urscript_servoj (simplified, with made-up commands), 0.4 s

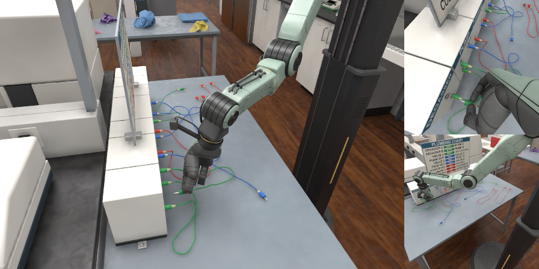R joints -43 35 57 -12 -84 147, 617 431 107, 34 54 -77, -5 -81 -59, 0, tips 23 42 129, 25 67 131, 8 54 76, -13 52 67. Torso joints 822. Base. Camera 668 951 680, -15 -80 -58, -98 18 0
servoj([-0.7466, 0.6129, 0.9934, -0.2135, -1.4627, 2.5721])
rq_move(255)
set_thumb([0.023, 0.042, 0.129])
set_index([0.025, 0.067, 0.131])
set_middle([0.008, 0.054, 0.076])
set_ring([-0.013, 0.052, 0.067])
set_torso([0.822])
set_base([0.000, 0.000, 0.0000])

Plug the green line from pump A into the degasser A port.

servoj([-0.7283, 0.6626, 0.9073, -0.2183, -1.4169, 2.5632])
set_thumb([0.023, 0.048, 0.126])
set_index([0.025, 0.062, 0.129])
set_middle([0.008, 0.054, 0.075])
set_base([0.000, 0.000, -0.0001])
